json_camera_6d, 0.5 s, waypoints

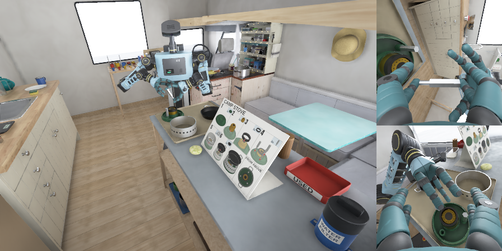R -147 -263 1279, 86 51 -9, -45 65 -62, 112, tips 19 -66 131, 19 66 131, -19 66 131, -19 -66 131. L -124 -224 1284, -86 46 20, -50 -75 -43, 94, tips 19 55 131, 19 -56 131, -19 -47 132, -19 47 131. Base. Camera 637, -6 -86 -51
{"right": {"position": [-0.147, -0.263, 1.279], "rotation": [0.255, -0.568, -0.782, -0.448, 0.648, -0.616], "gripper": 0.112, "thumb": [0.019, -0.066, 0.131], "index": [0.019, 0.066, 0.131], "middle": [-0.019, 0.066, 0.131], "ring": [-0.019, -0.066, 0.131]}, "left": {"position": [-0.124, -0.224, 1.284], "rotation": [0.046, 0.472, -0.880, -0.502, -0.751, -0.429], "gripper": 0.094, "thumb": [0.019, 0.055, 0.131], "index": [0.019, -0.056, 0.131], "middle": [-0.019, -0.047, 0.132], "ring": [-0.019, 0.047, 0.131]}, "base": [0.000, 0.000, 0.000]}

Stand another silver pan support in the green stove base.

{"right": {"position": [-0.143, -0.261, 1.279], "rotation": [0.254, -0.570, -0.781, -0.449, 0.646, -0.617], "gripper": 0.112, "thumb": [0.019, -0.066, 0.131], "index": [0.019, 0.066, 0.131], "middle": [-0.019, 0.062, 0.131], "ring": [-0.019, -0.060, 0.132]}, "left": {"position": [-0.124, -0.224, 1.284], "rotation": [0.045, 0.472, -0.880, -0.503, -0.751, -0.428], "gripper": 0.094, "thumb": [0.019, 0.055, 0.131], "index": [0.019, -0.055, 0.131], "middle": [-0.019, -0.029, 0.131], "ring": [-0.019, 0.029, 0.131]}, "base": [0.000, 0.000, 0.000]}
